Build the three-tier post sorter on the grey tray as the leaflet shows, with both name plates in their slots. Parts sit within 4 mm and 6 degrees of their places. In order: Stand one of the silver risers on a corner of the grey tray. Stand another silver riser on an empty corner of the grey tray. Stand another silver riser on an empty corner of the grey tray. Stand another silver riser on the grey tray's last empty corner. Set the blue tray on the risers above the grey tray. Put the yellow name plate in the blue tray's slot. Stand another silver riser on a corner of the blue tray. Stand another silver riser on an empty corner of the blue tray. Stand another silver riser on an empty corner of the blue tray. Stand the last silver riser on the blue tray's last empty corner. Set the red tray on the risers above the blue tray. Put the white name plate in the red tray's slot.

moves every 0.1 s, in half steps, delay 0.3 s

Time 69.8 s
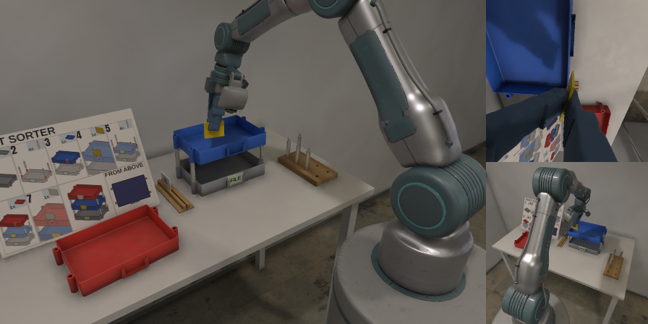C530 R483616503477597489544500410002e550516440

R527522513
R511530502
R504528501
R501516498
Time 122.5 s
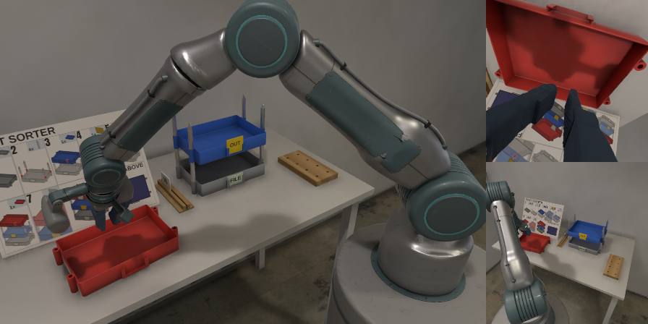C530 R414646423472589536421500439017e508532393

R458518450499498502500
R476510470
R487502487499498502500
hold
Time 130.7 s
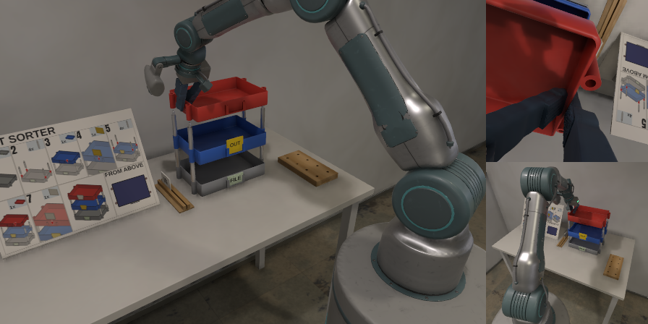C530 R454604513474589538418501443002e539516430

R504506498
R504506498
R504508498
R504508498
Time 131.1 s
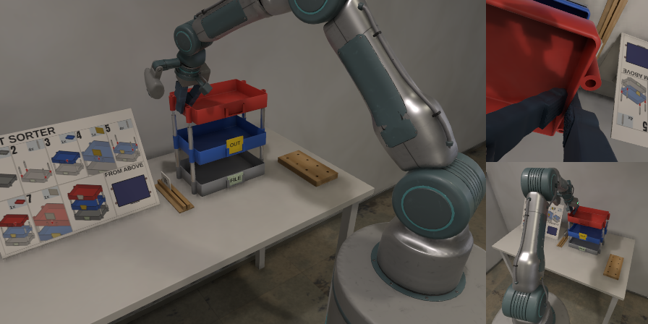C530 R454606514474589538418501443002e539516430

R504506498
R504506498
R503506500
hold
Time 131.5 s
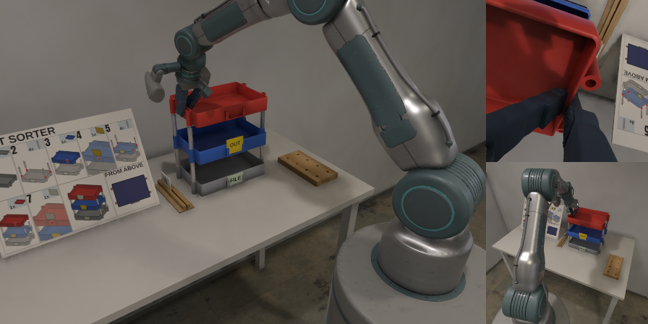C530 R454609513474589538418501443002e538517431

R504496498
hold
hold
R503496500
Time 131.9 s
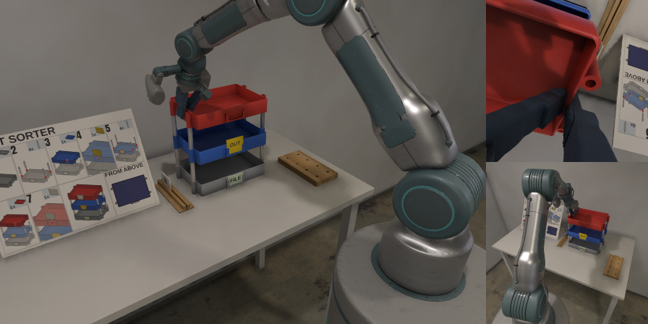C530 R454610513474589538418501443003e538517431

hold
hold
hold
hold
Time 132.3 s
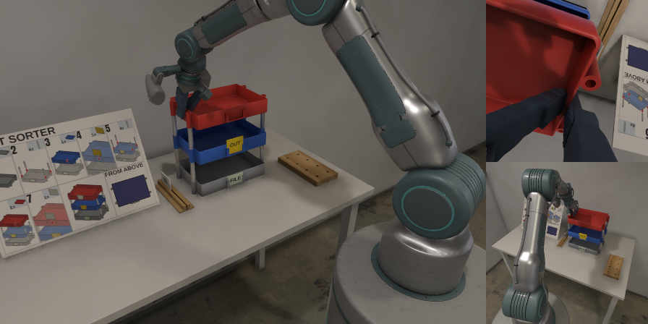C530 R454610513474589538418501443003e538517431

R503496500500500500511
hold
hold
hold
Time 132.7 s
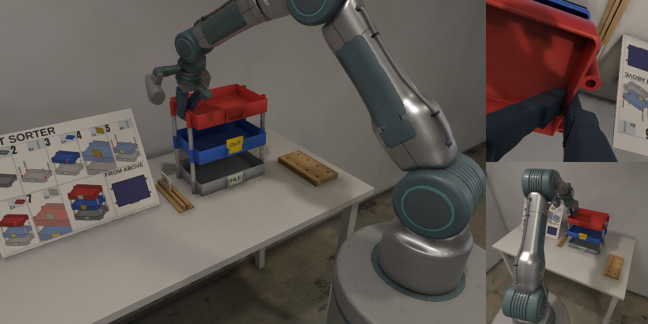C530 R454610513474589538418500443003e538517431

R503492495
R504478488
R508460479
R513442470
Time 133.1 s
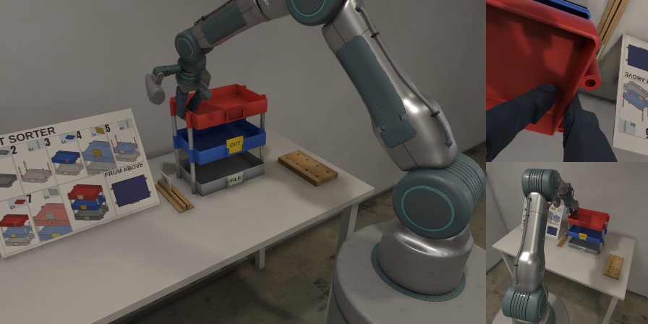C530 R454610513474589537418500443017e538517431

R516436467
R507450469
R493472465498500499500
R472490453497500498500
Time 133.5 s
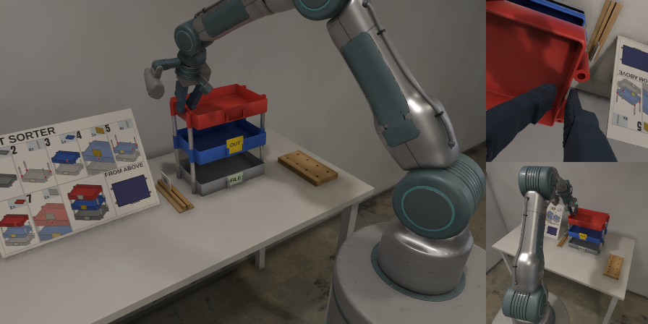C530 R456601509474589538418501443017e542512426

R459502437496500495500
R455520432495498494500
R459542437493498493500
R471572455495498494500
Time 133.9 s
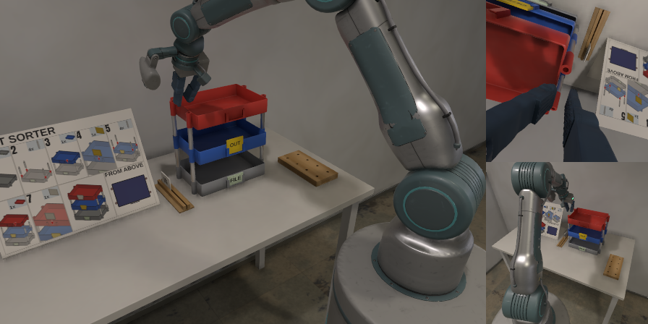C530 R452596501475590537418501443017e540511422

R483598473495498494500
R492610487494498495500
R495608496494500495500
R499596502495500496500
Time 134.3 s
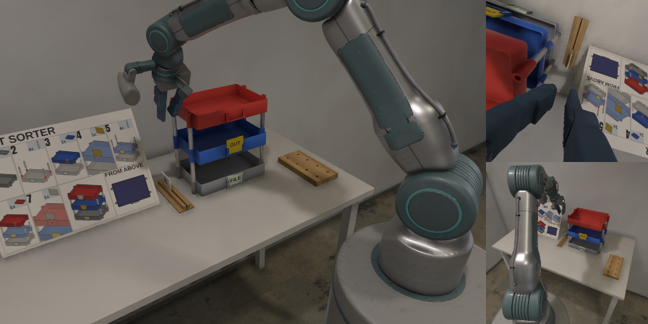C530 R444608490480592533419503442017e532516422

R498584506495500496500
R499574512494498495500
R498570513494498495500
R498568516494500495500
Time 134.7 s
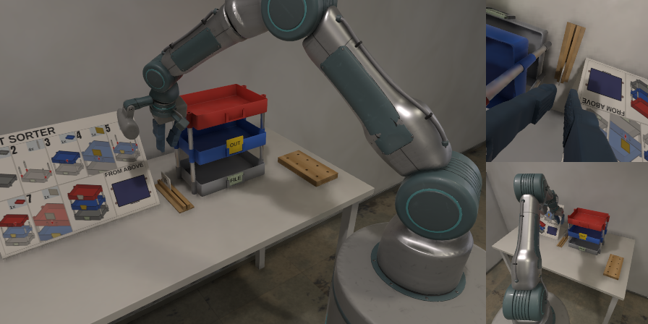C530 R443630489483594529419504441017e525525427

R498564516494500495500
R498554516495500496500
R499538512497500498500
R501518506
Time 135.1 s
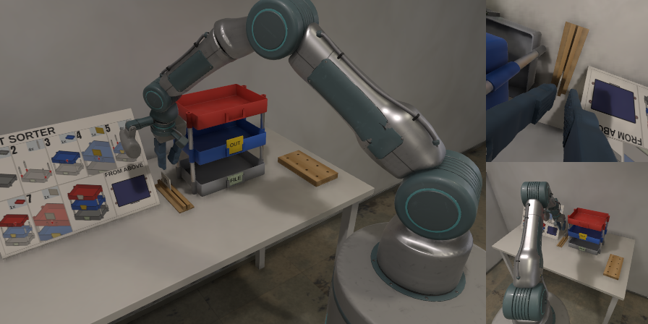C530 R442645492487596524420504441017e518536433

R502506501
hold
hold
hold
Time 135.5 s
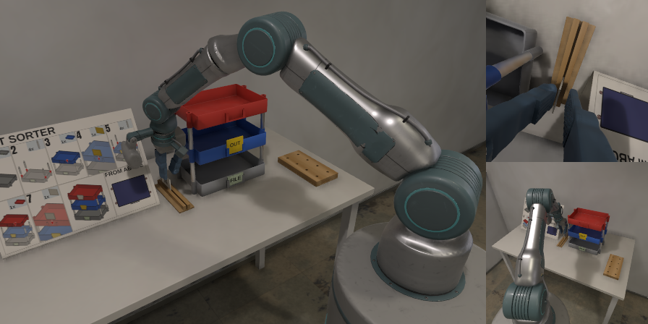C530 R441652495489597522420504441017e516540435

R500512510499500502500
R497526520
R496534525
R494526521500500503500
R496520515
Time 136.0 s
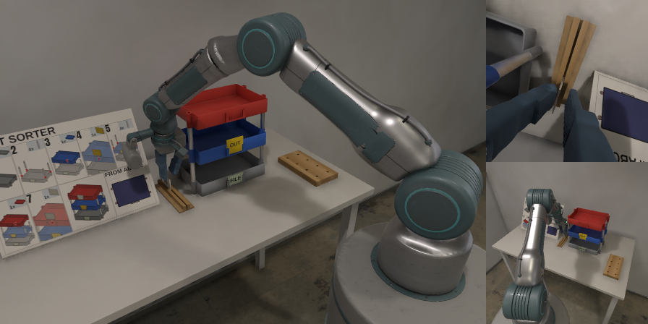C530 R441654496488597522420504440017e515543437

R498518513502500501500
R498514509
R500510507
hold
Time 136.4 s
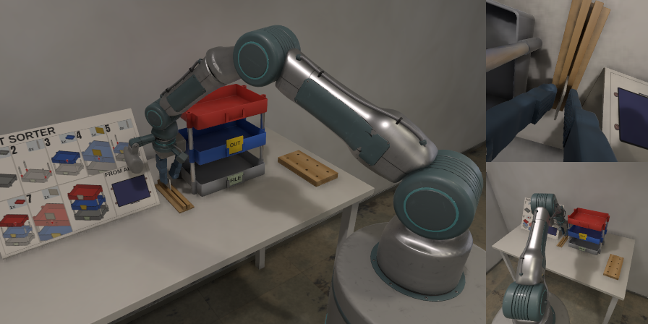C530 R439660500487597521420503441017e514549440

hold
hold
R503496500500500500483
hold
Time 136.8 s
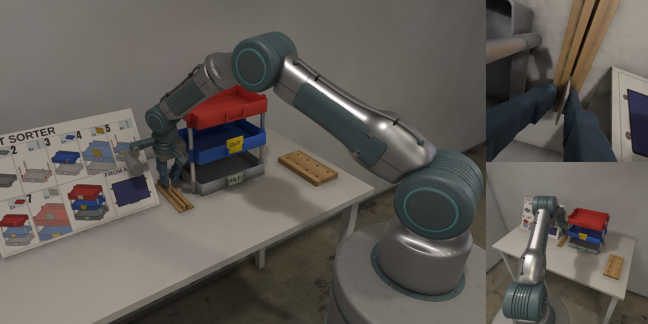C530 R439663502488597522420503441017e513550440

hold
hold
hold
hold
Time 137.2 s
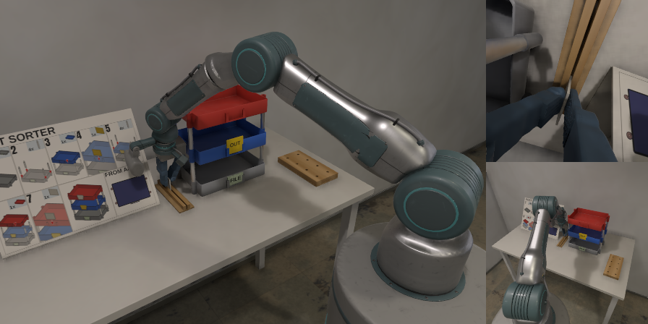C530 R439663502488597522420503441002e513551441

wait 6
R503480500
R502462497
R501450486
R502446471
R506428459500498500500
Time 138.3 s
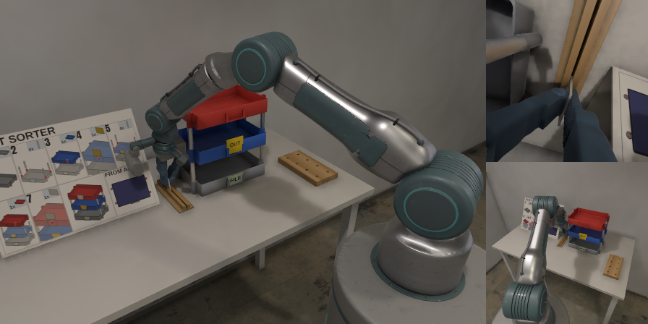C530 R439661502488597522420503441002e514548440

R515408454500496500500
R519388454500488500500
R520376460500478500500
R519370474497464500500
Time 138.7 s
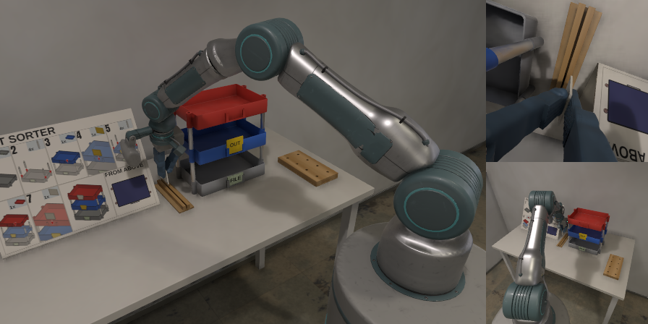C530 R439648496487597522420503440002e518537434

R518368489497452500500
R518366502497444500500
R522368505497440500500
R535382510497436499500
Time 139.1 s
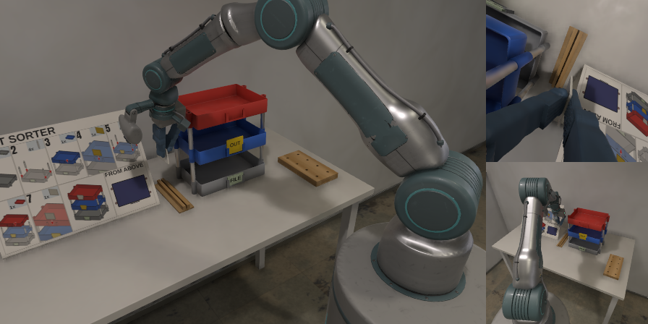C530 R443624489483597519433503426002e529522428

R549398518498436501500
R567418526498436501500
R582436532498436500500
R600460538498434500500
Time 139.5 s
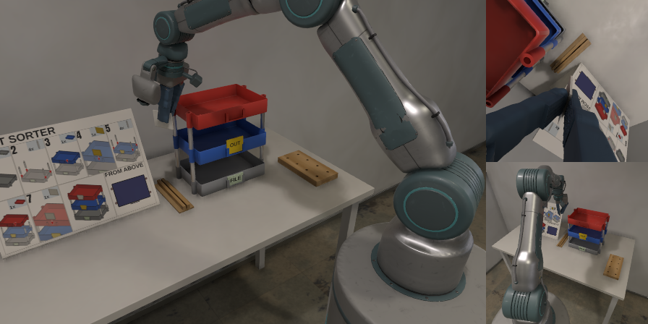C530 R449599491476597509471502404002e538515428

R615478545498436500500
R624492547498438498500
R623496548498442498500
R612498542499450497500
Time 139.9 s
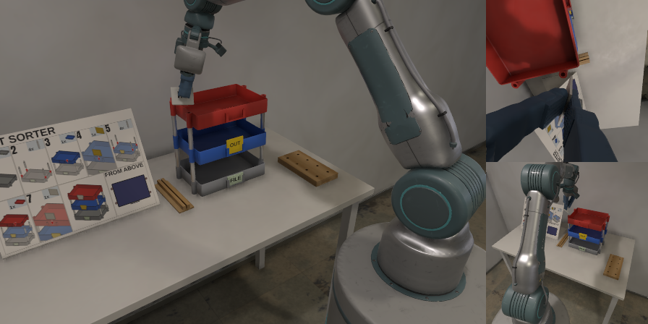C530 R466588498474596497516501401002e549512432

R597500537499462497500
R569510525501478498500
R541522514
R518528505
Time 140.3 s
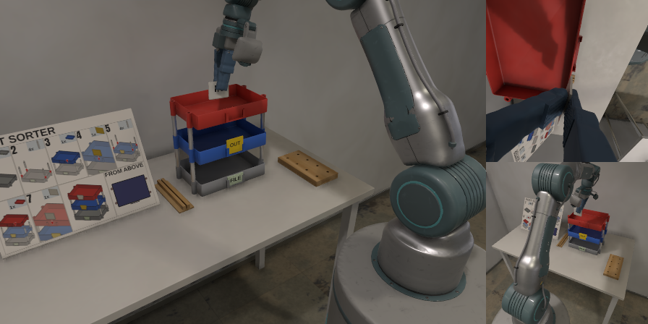C530 R489587507478596486552500415002e556512438

R507528500
R501520498
hold
hold
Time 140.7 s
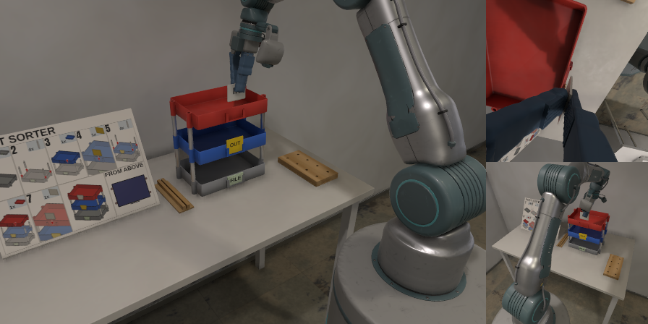C530 R497592510479597485557500418002e558512440

hold
hold
R503498499
hold
R503500499
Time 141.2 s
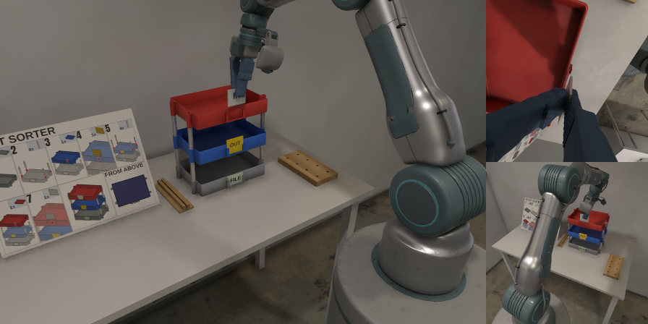C530 R497594511479597485557500418002e558512440

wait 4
R501502498
R498506499
R496508499
R496508499
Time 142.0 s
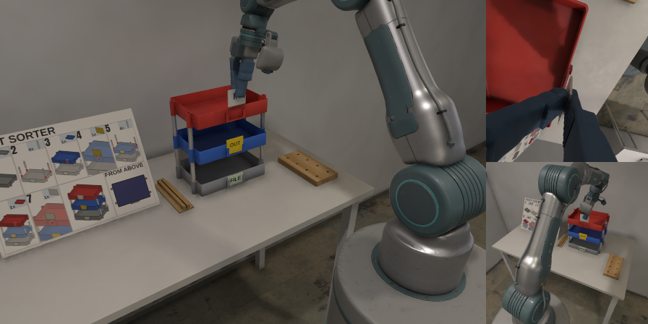C530 R497594511479597485557500418002e558512440

R497508498498500499500
R498508499
R498506499
R501508498
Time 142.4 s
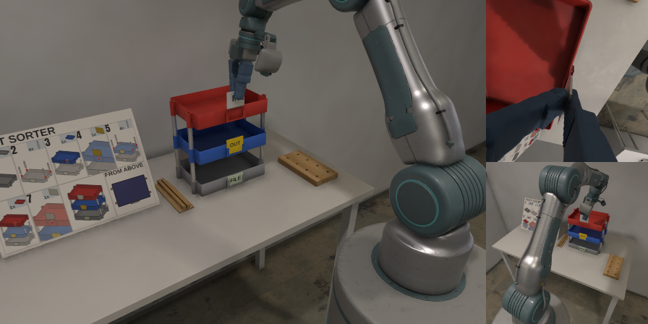C530 R496596511479597485557500418002e556514441

R502508497
R504510498
R503508499
R501508498
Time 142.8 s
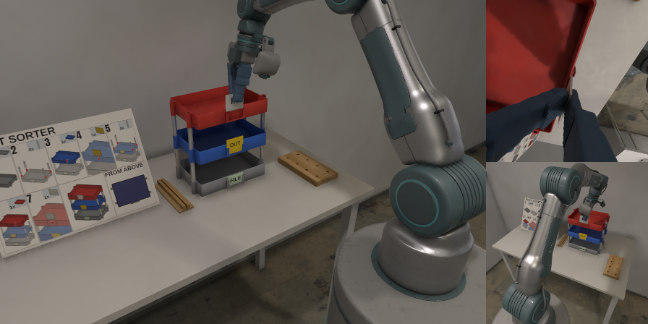C530 R495599511480597485557499418002e556514442

R501508498
R502510497
R502510497
R502508497
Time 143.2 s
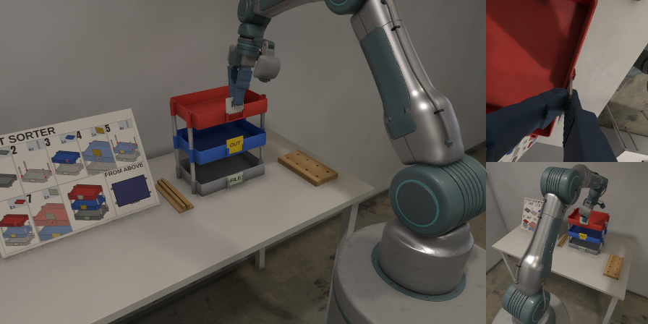C530 R495601511480597485557499418002e556515442

R501508498
R503508499
R503510499
R502508497
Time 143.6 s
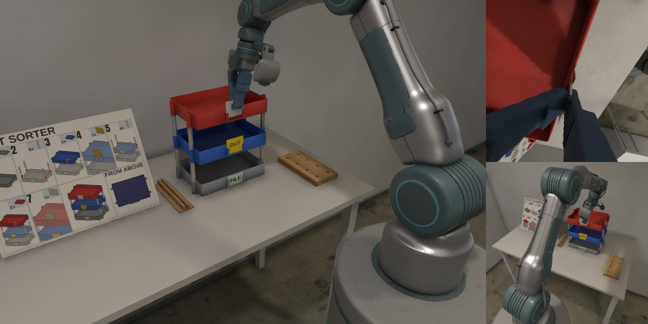C530 R495603511480597485557499418002e555515442

R502496497
R501496498
hold
hold
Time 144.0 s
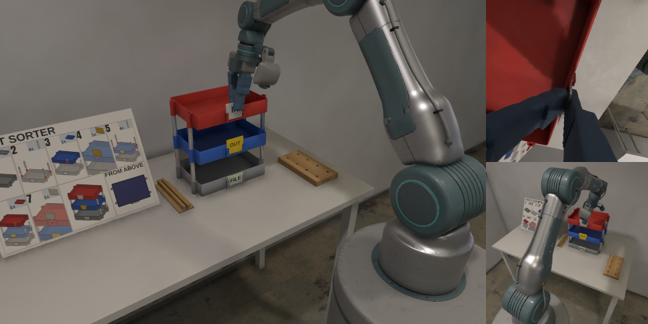C530 R495605511480597485557499418002e555515443

hold
hold
R502498497500500500510
R502498497500500500508
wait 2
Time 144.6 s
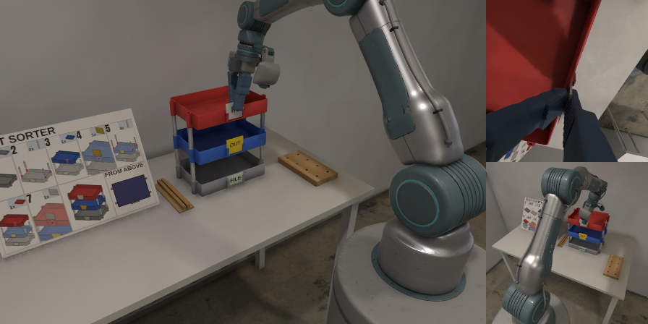C530 R495605511480597485557499418002e555515443

R503494499
R508480498
R512464496502500501540
R517446490508500506540
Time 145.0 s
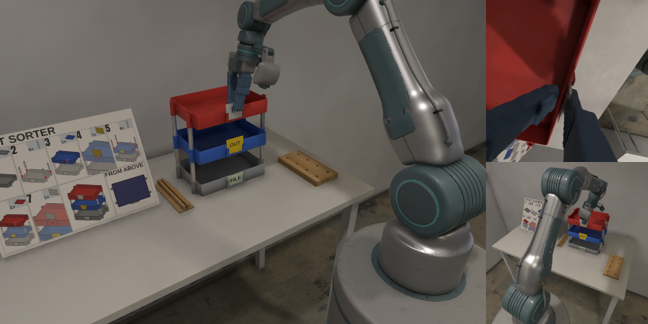C530 R495605511480597485557499418014e555515443

R519438484516500511540
R519430477523500516525
R518432471523500519500
R514436471523500519500
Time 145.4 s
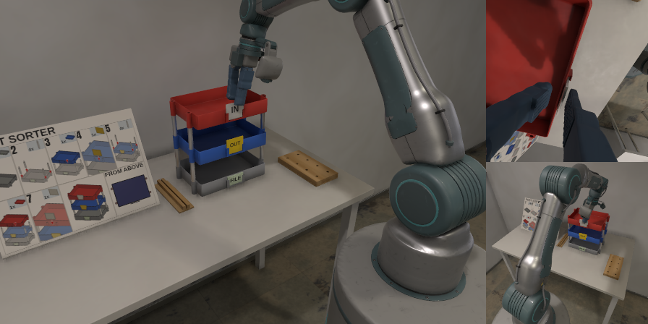C530 R497597510477597488557503418048e560509436

R512446474522500517500
R509458479517500514500
R507472485511500509500
R504486493505500504500
